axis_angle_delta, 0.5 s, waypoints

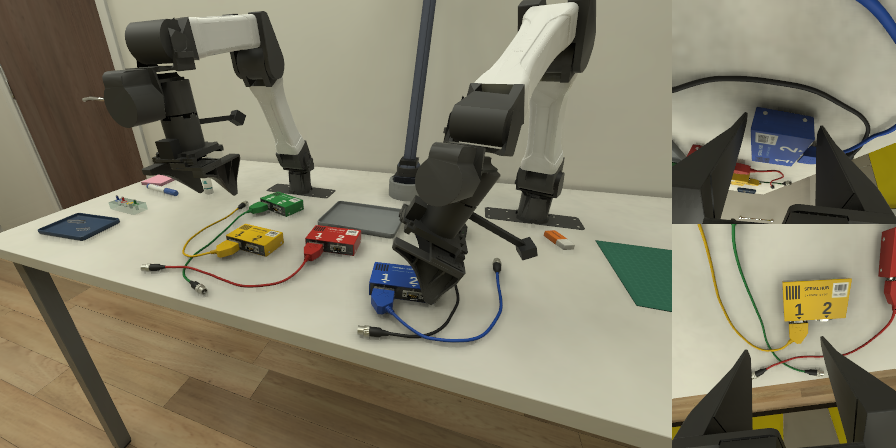R 400 -298 927, -4 3 -100, -5 100 3, 75. L 420 115 821, 4 -42 -91, 99 12 0, 75. Camera 868 135 1138, -83 -34 -44, -36 93 -2

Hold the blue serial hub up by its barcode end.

left position: 0.0 0.0 -0.1; rotation: -0.22 0.48 0.85 0.3; gripper: 5.0
